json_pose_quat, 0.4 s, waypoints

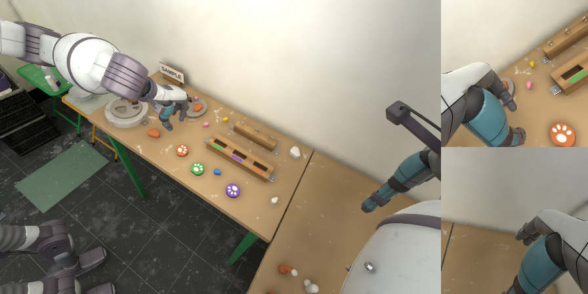R 894 -395 267, 0 0 -100, 100 1 0, 119, tips 21 -14 152, 30 130 154, 6 130 155. L 631 109 89, -1 0 -100, -91 -42 0, 19, tips 21 -30 153, 23 -85 155, 8 -54 92. Base. Camera 487 -366 610, 35 48 -80, 87 -49 8
{"right": {"position": [0.894, -0.395, 0.267], "rotation": [0.001, -0.703, -0.711, -0.002], "gripper": 0.119, "thumb": [0.021, -0.014, 0.152], "index": [0.030, 0.130, 0.154], "middle": [0.006, 0.130, 0.155]}, "left": {"position": [0.631, 0.109, 0.089], "rotation": [0.000, -0.844, 0.537, 0.005], "gripper": 0.019, "thumb": [0.021, -0.030, 0.153], "index": [0.023, -0.085, 0.155], "middle": [0.008, -0.054, 0.092]}, "base": [0.000, 0.000, 0.000]}

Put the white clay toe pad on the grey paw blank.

{"left": {"position": [0.693, -0.028, 0.089], "rotation": [0.001, -0.796, 0.605, 0.000], "index": [0.022, -0.085, 0.155], "middle": [0.009, -0.054, 0.092]}}
